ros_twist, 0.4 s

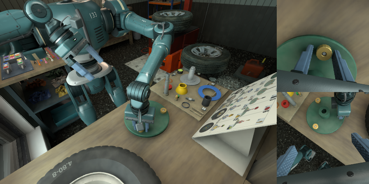R 328 -50 291, 33 42 -84, 78 -63 -1, 110. L 502 18 43, 0 0 -100, -76 -65 0, 39. Base. Camera 767 -158 526, -63 41 -66, 59 80 -6

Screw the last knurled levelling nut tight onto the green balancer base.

right_twist: {linear: {x: 0.000, y: 0.000, z: 0.000}, angular: {x: 0.00, y: 0.00, z: 0.00}}
right_gripper: {position: 0.110}
left_twist: {linear: {x: -0.001, y: -0.002, z: 0.000}, angular: {x: 0.00, y: 0.00, z: 0.96}}
left_gripper: {position: 0.039}
cmd_vel: {linear: {x: 0.000, y: 0.000}, angular: {z: 0.000}}
